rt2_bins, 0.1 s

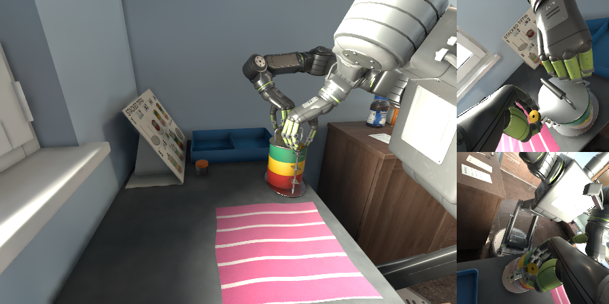R 413 -205 174, 0 -1 -100, -91 41 0, 20, tips 15 29 125, 21 63 125, 5 65 125, -12 60 122, -27 61 109. L 367 -61 175, -1 1 -100, -100 -8 1, 20, tips 16 -28 124, 22 -63 126, 4 -64 125, -13 -57 122, -28 -59 109. Base. Camera 456 565 420, 17 -90 -41, -98 -18 -1

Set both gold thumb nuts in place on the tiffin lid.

0 128 128 128 128 128 128 243 128 128 128 128 128 128 128 128 128 128 128 128 128 128 128 128 128 128 128 128 128 242 128 128 128 128 128 128 128 128 128 128 128 128 128 128 128 128 128 128
